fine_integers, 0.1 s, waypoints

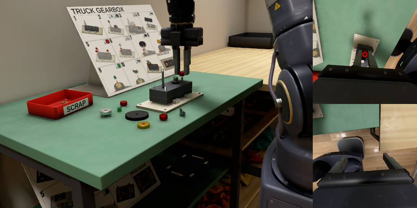R 266 -277 217, 0 0 -100, 0 -100 0, 110. L 471 -29 78, 0 0 -100, -98 -18 0, 18. Camera -22 703 263, 60 -74 -31, -78 -62 -3
26639,-27689,21733,-31406,-3,34,11000,47148,-2928,7773,24172,-20058,-73,1757

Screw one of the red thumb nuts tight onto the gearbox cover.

26623,-27610,21737,-31415,-2,15,11000,47146,-2916,7579,24038,-20192,-85,777
